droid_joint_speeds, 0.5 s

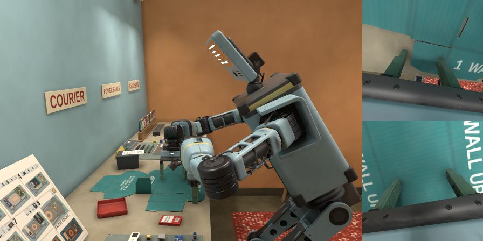R joints 99 26 -76 100 78 -77 -20, 494 -19 17, 0 35 -94, 100 -1 0, 90. L joints 97 50 -79 131 75 -90 79, 376 179 15, 0 -7 -100, 0 -100 7, 60. Torso joints 363. Base. Camera 292 1267 494, 12 -98 -16, -99 -11 -4

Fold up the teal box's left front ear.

[0.00, 0.00, 0.00, 0.00, 0.00, 0.00, 0.00, 0.18, 0.01, -0.04, 0.00, 0.00, 0.00, -0.02, 0.03, 0.50, 0.000, 0.000, 0.000, 0.000]
